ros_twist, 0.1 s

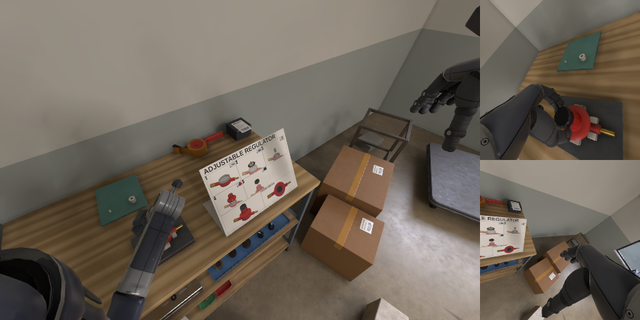R 480 -256 577, 0 0 -100, 100 0 0, 96, tips 15 -12 123, 21 106 124, 4 106 125, -13 107 122, -28 104 102. L 383 384 110, 0 0 -100, 1 -100 0, 48, tips 15 -15 124, 24 -79 125, 6 -78 126, -10 -40 66, -22 -39 59. Base. Head 12 44. Camera 113 18 779, 70 15 -70, 21 -98 0

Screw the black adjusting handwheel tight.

right_twist: {linear: {x: 0.004, y: 0.001, z: -0.001}, angular: {x: 0.00, y: 0.00, z: 0.00}}
right_gripper: {position: 0.096}
right_thumb: {thumb_x: 0.000, thumb_y: 0.000, thumb_z: 0.000}
right_index: {index_x: 0.000, index_y: 0.000, index_z: 0.000}
right_middle: {middle_x: 0.000, middle_y: 0.000, middle_z: 0.000}
right_ring: {ring_x: 0.000, ring_y: 0.000, ring_z: 0.000}
right_little: {little_x: 0.000, little_y: 0.000, little_z: 0.000}
left_twist: {linear: {x: 0.007, y: -0.005, z: 0.006}, angular: {x: -0.01, y: 0.02, z: 1.18}}
left_gripper: {position: 0.048}
left_thumb: {thumb_x: 0.000, thumb_y: 0.000, thumb_z: 0.000}
left_index: {index_x: 0.000, index_y: 0.000, index_z: 0.000}
left_middle: {middle_x: 0.000, middle_y: 0.000, middle_z: 0.000}
left_ring: {ring_x: 0.000, ring_y: 0.000, ring_z: 0.000}
left_little: {little_x: 0.000, little_y: 0.000, little_z: 0.000}
cmd_vel: {linear: {x: 0.000, y: 0.000}, angular: {z: 0.00}}
head: {pan: 0.00, tilt: 0.00}
